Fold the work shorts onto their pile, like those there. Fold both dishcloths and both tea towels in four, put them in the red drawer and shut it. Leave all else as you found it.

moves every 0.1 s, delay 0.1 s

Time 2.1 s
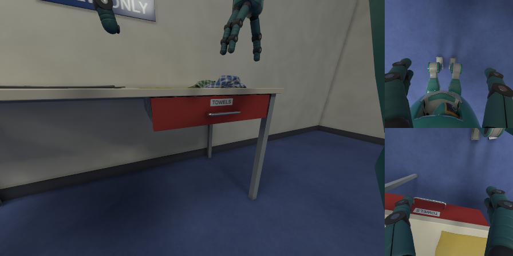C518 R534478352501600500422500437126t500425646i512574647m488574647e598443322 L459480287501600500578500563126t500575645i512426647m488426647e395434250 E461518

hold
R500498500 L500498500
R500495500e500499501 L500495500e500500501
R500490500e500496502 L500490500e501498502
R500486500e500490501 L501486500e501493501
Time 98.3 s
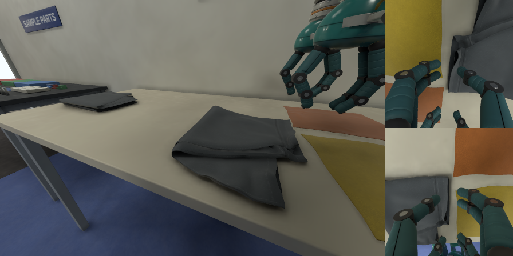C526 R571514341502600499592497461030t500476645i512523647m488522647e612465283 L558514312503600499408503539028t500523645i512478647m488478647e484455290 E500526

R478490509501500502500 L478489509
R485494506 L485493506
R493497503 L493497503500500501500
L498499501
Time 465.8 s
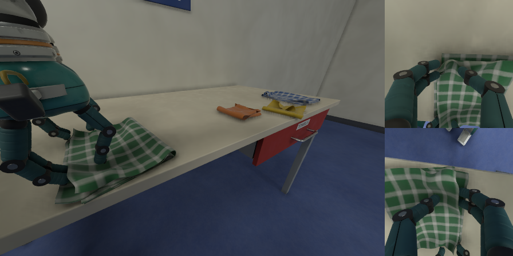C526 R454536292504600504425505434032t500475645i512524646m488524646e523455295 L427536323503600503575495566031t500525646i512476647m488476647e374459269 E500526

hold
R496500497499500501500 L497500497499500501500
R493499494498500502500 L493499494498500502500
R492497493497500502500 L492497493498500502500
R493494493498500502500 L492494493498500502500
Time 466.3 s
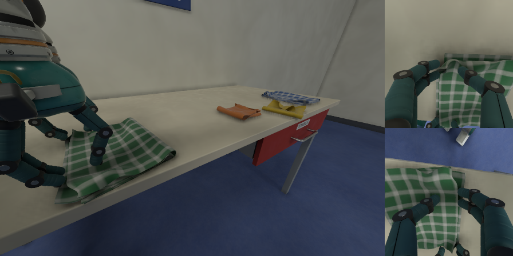C526 R452536291502600502425503434032t500475645i512524646m488524646e522455295 L425536322502600502575498566032t500525646i512476647m488476647e374458268 E500526

R494489495499500502500 L494489494
R496484496 L496484496
R498485498 L498485498
R499488499 L500489500
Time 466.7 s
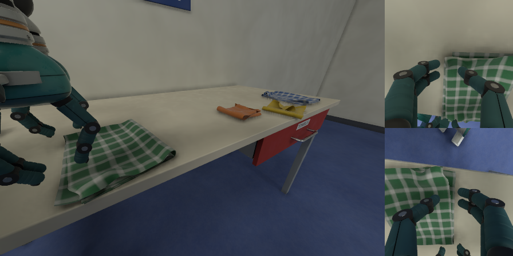C526 R450532289500600500425500434032t500475645i512524646m488524646e522453295 L422531319500600500575500566032t500525646i512476647m488476647e372456266 E500526

L500494500
hold
R500500500
hold
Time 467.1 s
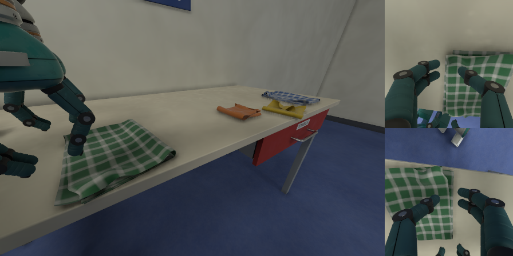C526 R450528288500600500425500434032t500475645i512524646m488524646e522452294 L422528319500600500575500566032t500525646i512476647m488476647e372455265 E500526

R501499500 L501499500t500504500i500496500m500496500
R508494500500498500500 L507495502t500506500i500494500m500494500
R516488501500494500500 L515490503
R526481501500491500500 L523485505e511493514
R533477501500489500500 L528482506e515492518
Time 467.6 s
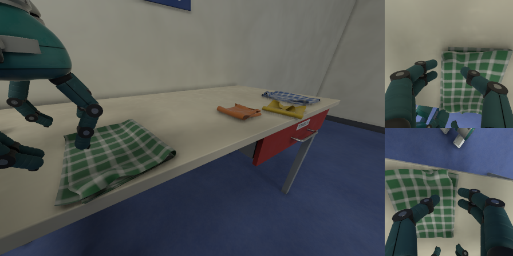C526 R455525289500600500429500429032t500475645i512524646m488524646e526450296 L427525320500600500575500566042t500530646i512471647m488471647e374454267 E500526

R537479502500487500500 L529484506e516496519
R538485503500487499500 L527489505e515501518
R537492505500489499500 L524494505499500501500
R537497506500489499500 L523498504499500502500
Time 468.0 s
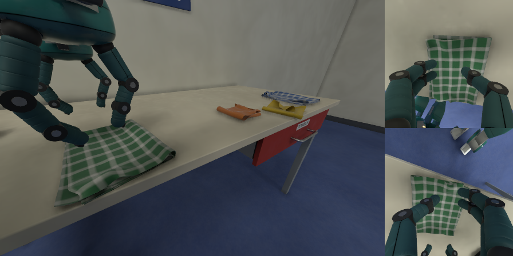C526 R471517290500600501444501417032t500475645i512524646m488524646e541443299 L439519323500600500575500566043t500531646i512471647m488470647e380453275 E500526

R538500507499490500500 L523500504499500502500
R539500507500490500500 L522500504498500502500
R539501508500490499500 L521501504498500502500
R539501509500491499500 L520501504499500502500
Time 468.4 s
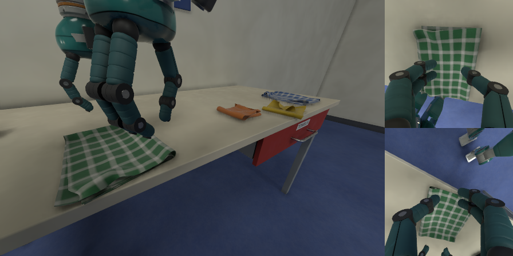C526 R488517292500600501458500409032t500475645i512524646m488524646e559443301 L449519324497600497575505566043t500531646i512471647m488470647e388454283 E500526

R540500509500491499500 L519502503499500502500
R540500510500490500500 L519502503498500502500
R540501511500490500500e540499489 L518502503498500502500
R541501512500490499500 L518503503498500502500e518500511
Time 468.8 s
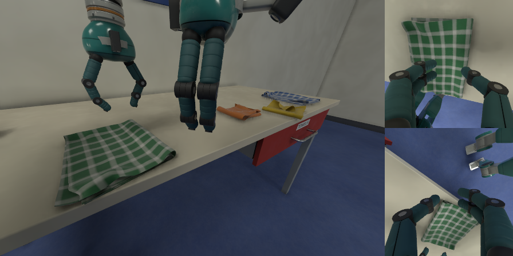C526 R508517297500600500473500404032t500475645i512524646m488524646e582443297 L458520326493600494575509566043t500531646i512471647m488470647e398455291 E500526

R541500512500490499500 L516504502
R541501513500491500500 L515505502499500501500
R542502514500491500500 L513506502498500502500
R541501515500491499500 L512506502498500502500
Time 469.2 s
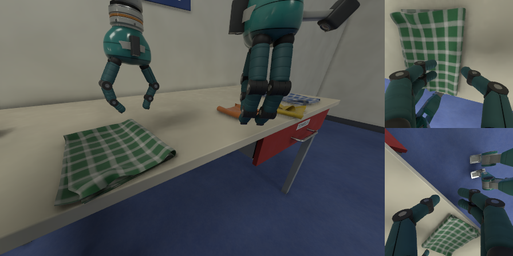C526 R527517303500600500488500401032t500475645i512524646m488524646e599444289 L465522327490599492574513565043t500531646i512471647m488470647e406456295 E500526

R532501512501492499500 L509506501499500501500
R520501508501495500500 L505504500499500501500
R509500504500498500500 L501502500
hold
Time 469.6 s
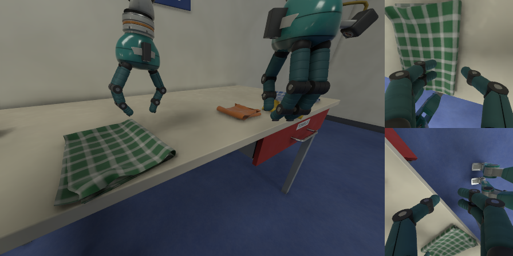C526 R537517307500600500496500400032t500475645i512524646m488524646e607445284 L467523327489599490574515565043t500531646i512471647m488470647e409457297 E500526

R500500500
hold
L501501499
L502505498500500501500
L503510497499500502500
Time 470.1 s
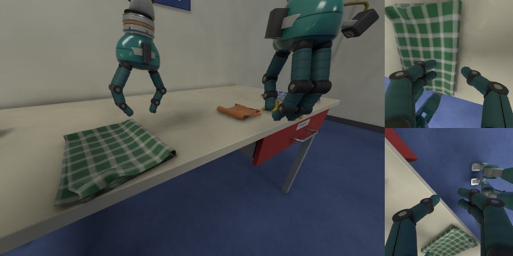C526 R537517307500600500496500400032t500475645i512524646m488524646e607445284 L467524327489599490574515565043t500531646i512471647m488470647e409457297 E500526

L503516495498499502500
L503521495498499503500
L503524497498500502500
L501523499499500501500
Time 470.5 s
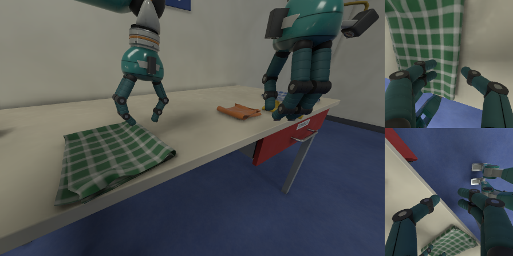C526 R537517307500600500496500400032t500475645i512524646m488524646e607445284 L469532325485598487573520565043t500531646i512471647m488470647e413462298 E500526

L500518500
L500511500
L500505500
L500502500
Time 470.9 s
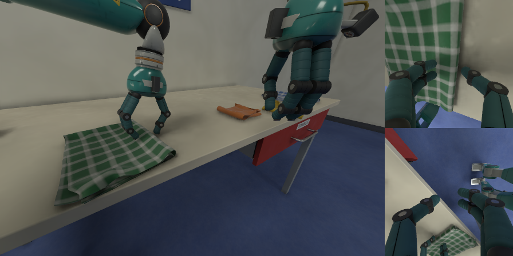C526 R537517307500600500496500400032t500475645i512524646m488524646e607445284 L469538325484598487573521565043t500531646i512471647m488470647e413465299 E500526

hold
hold
L499501498500500499500t500495500i500505500m500505500
L497502497501500498500
L496502497502500498500t500495500i500505500m500505500
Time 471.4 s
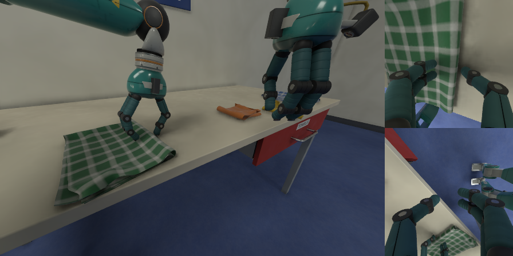C526 R537517307500600500496500400032t500475645i512524646m488524646e607445284 L469539325485598487573520565041t500530646i512471647m488471647e413465298 E500526

L496501498502500499500t500495500i500505500m500505500
L498501498500500500500t500495500i500505500m500505500
L498501498498500502500t500495500i500505500m500505500
L498500498497500503500t500495500i500505500m500505500
